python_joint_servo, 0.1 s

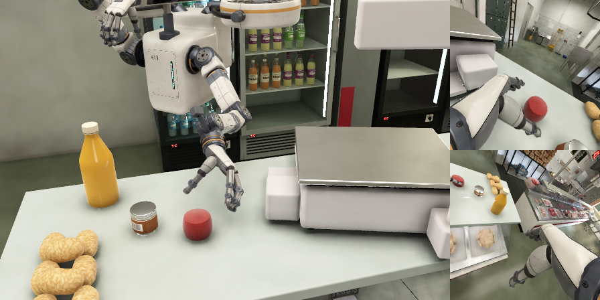R joints 148 9 -83 85 -69 101 -100, 320 55 350, 0 0 -100, 100 0 0, 96, tips 15 -12 123, 21 106 124, 4 106 125, -13 107 122, -28 104 102. L joints 41 46 -7 68 7 -54 104, 611 546 77, 83 0 -55, 0 -100 -1, 96, tips 15 12 123, 21 -105 124, 4 -106 125, -13 -107 122, -28 -104 103. Torso joints 830. Camera 1287 1037 603, -75 -49 -44, -53 85 -4
right.servo_j([2.587, 0.152, -1.450, 1.490, -1.213, 1.767, -1.745])
right.gripper.move(0.096)
right.move_thumb(0.015, -0.012, 0.123)
right.move_index(0.021, 0.106, 0.124)
right.move_middle(0.004, 0.106, 0.125)
right.move_ring(-0.013, 0.107, 0.122)
right.move_little(-0.028, 0.104, 0.102)
left.servo_j([0.707, 0.806, -0.129, 1.183, 0.131, -0.945, 1.814])
left.gripper.move(0.096)
left.move_thumb(0.015, 0.012, 0.123)
left.move_index(0.021, -0.105, 0.124)
left.move_middle(0.004, -0.106, 0.125)
left.move_ring(-0.013, -0.107, 0.122)
left.move_little(-0.028, -0.104, 0.103)
torso.move(0.830)

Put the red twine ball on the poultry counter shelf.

right.servo_j([2.586, 0.152, -1.450, 1.489, -1.214, 1.767, -1.746])
left.servo_j([0.781, 0.752, -0.163, 1.049, 0.085, -0.871, 1.809])
left.gripper.move(0.089)
left.move_thumb(0.015, 0.004, 0.124)
left.move_index(0.021, -0.097, 0.125)
left.move_middle(0.004, -0.101, 0.125)
left.move_ring(-0.013, -0.102, 0.122)
left.move_little(-0.028, -0.100, 0.105)
